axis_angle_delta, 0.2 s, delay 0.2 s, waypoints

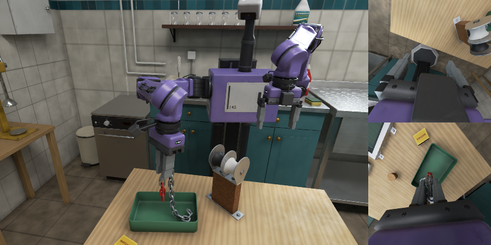R 615 -360 180, 7 -8 -99, -77 -64 0, 19. L 489 -9 270, 0 0 -100, 0 -100 0, 94. Camera 1125 -317 546, -92 2 -39, 2 100 1

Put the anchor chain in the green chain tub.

right position: -0.2 -4.4 -8.5; rotation: 0.78 0.63 0.02 5.2; gripper: 0.0
left position: 0.0 0.0 0.0
